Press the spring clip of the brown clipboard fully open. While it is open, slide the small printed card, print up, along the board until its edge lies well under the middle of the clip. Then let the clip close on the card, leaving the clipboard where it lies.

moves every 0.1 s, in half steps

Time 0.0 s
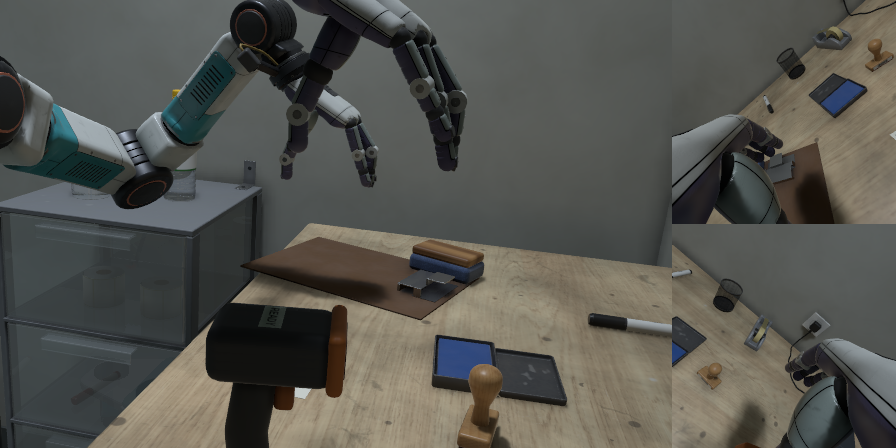C515 R511516373500600500598500481093t515490622i521603619m504605623r487605619l472601598e457486301 L501543475500600500402500519093t515510622i521397619m504395623r487394619l472399598e425552504

hold
hold
Re500498500 Le496500498
Re499494498 Le495498496
Re498488497 Le491496494
R497502499e499486496 L497502499e488494493
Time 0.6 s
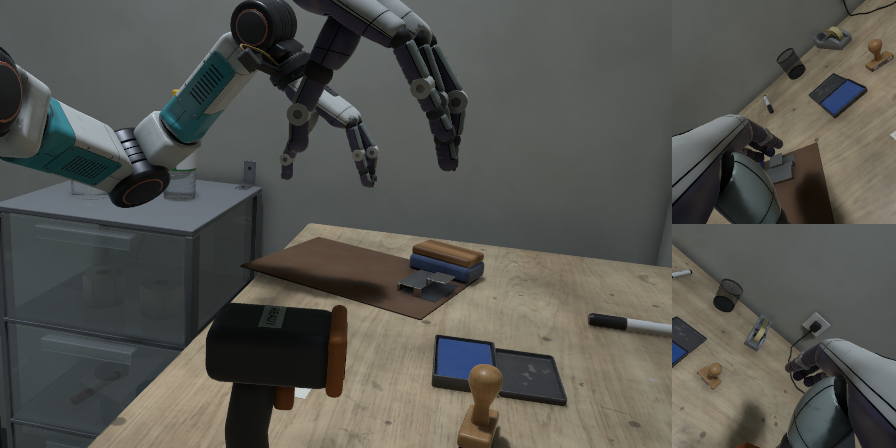C515 R511516373500600500598500481093t515490622i521603619m504605623r487605619l472601598e457484301 L501543475500600500402500519093t515510622i521397619m504395623r487394619l472399598e424551503

R499502498e498484497 Le486492493
Re498482497 Le484492491
Re499480498 Le483488490
R498500501e499478498 Le483486490
Re499480498 Le483486490
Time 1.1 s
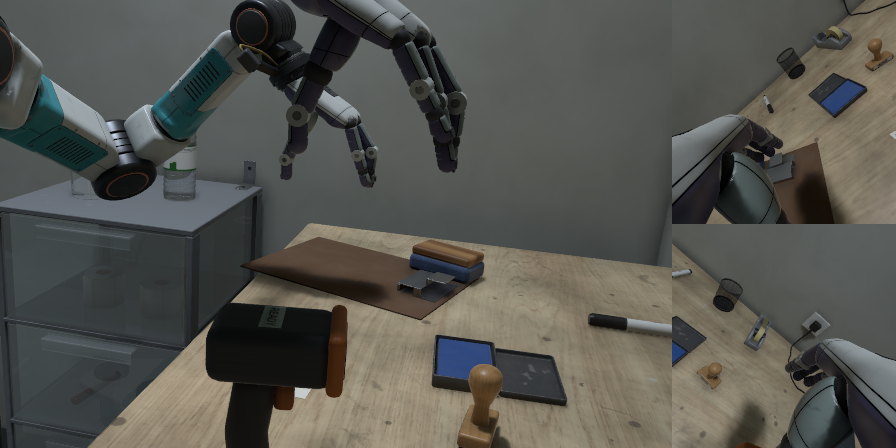C515 R511516373500600500598500481093t515490622i521603619m504605623r487605619l472601598e457479300 L501543475500600500402500519093t515510622i521397619m504395623r487394619l472399598e420548501

Re499480498 Le483486490
Re499480498 Le483484490
Re499480498 Le483482490
R498498501e499480498 Le483484490
Re499482498 L500498500e487486492
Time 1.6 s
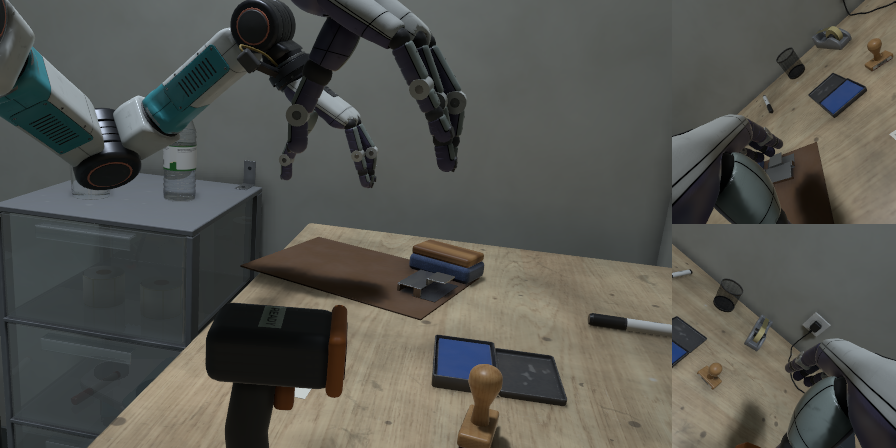C515 R511516373500600500598500481093t515490622i521603619m504605623r487605619l472601598e457473300 L501543475500600500402500519093t515510622i521397619m504395623r487394619l472398598e415544498

Re499488498 Le489488495
Re499490498 Le492490496
R499496498
hold
R500498500
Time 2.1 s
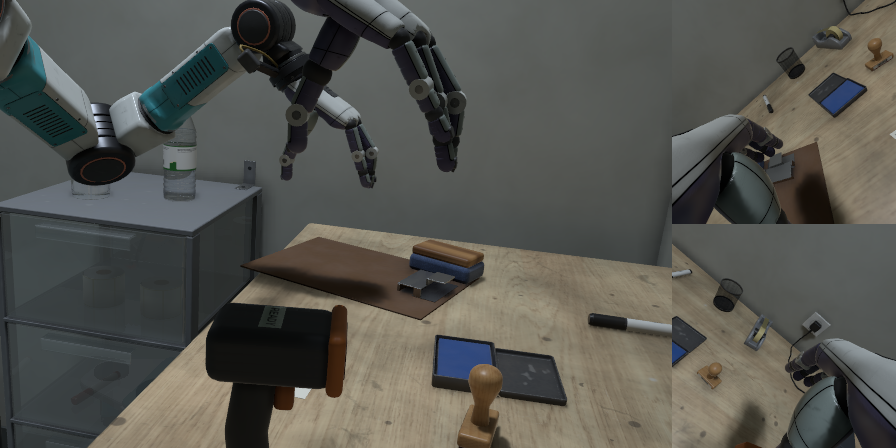C515 R511516373500600500598500481093t515490622i521603619m504605623r487605619l472601598e456471299 L501543475500600500402500519093t515510622i521397619m504395623r487394619l472399598e413542497

hold
hold
hold
Ri501511495m500516495r498513494l497508495
Ri502509496m500519493l496506496
Ri503507496m501519492r497512494l495505497
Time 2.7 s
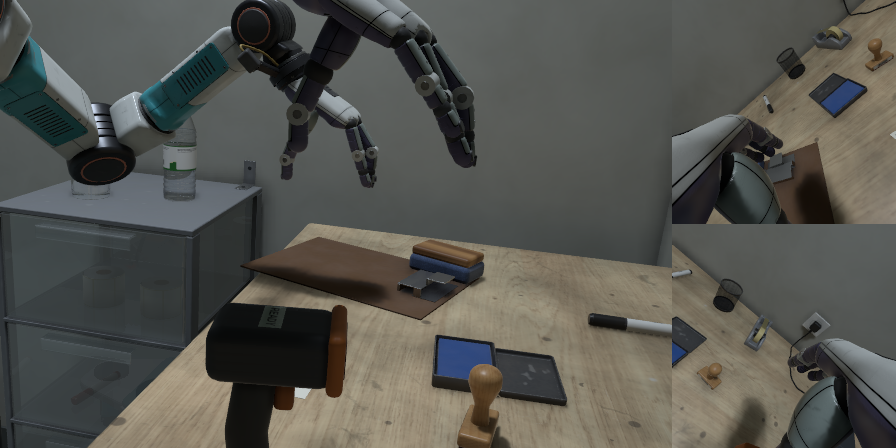C515 R511516373500600500598500481093t515490622i522611616m504618619r486615615l469607595e457471299 L501543475500600500402500519093t515510622i521397619m504395623r487394619l472399598e414542497

Ri502508495m501518490r498508495l496505496
Ri502512493m500517489r499507495l497506495
Ri502514491m500515489r499507495l498505495
Ri501512491m500511491r499507495l498505495
Ri501509492m500508493r499506494l498505494
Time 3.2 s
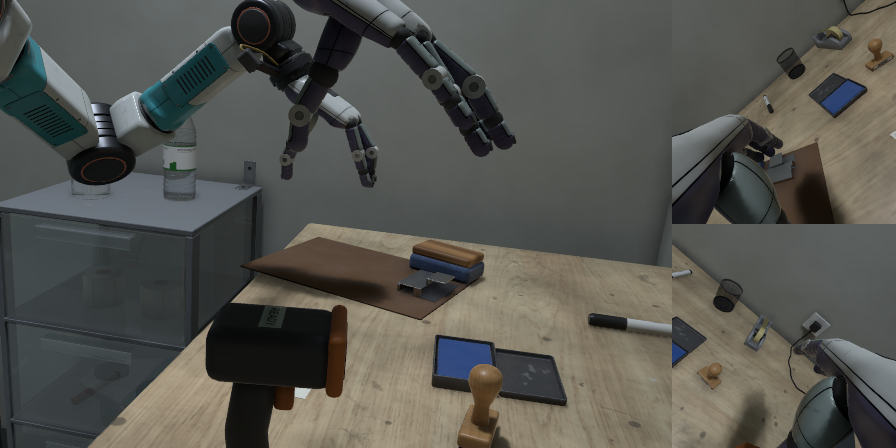C515 R511516373500600500598500481093t515490622i526629604m504644602r484628607l464615588e457471299 L501543475500600500402500519093t515510622i521397619m504395623r487394619l472399598e414542497

Ri501509491m500506495r500506494l497506492
Ri501510490m500505496r500506494
Rr499507492l499503497
Ri500504495r499509490
Ri500501498
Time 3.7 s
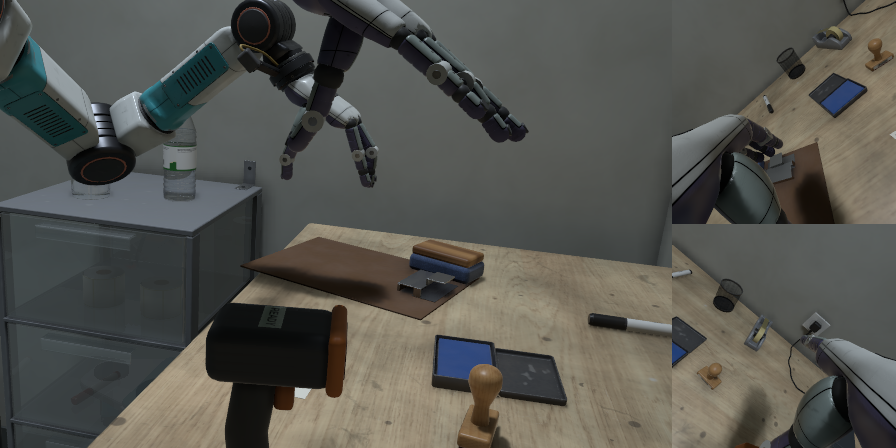C515 R511516373500600500598500481093t515490622i527640593m504650597r483639595l462621581e457471299 L501543475500600500402500519093t515510622i521397619m504395623r487394619l472399598e414542497

Lt500504499i500495498m500498499
Rr500501499 Lt499512497i500485492m500490495r500495497l500498499
Lt499521491i500479486m500482489r500486492l499494496
Lt502521487i500478483m500476483r500479486l498486489
Lt501515488i500488488m500485487r500476482l497481482
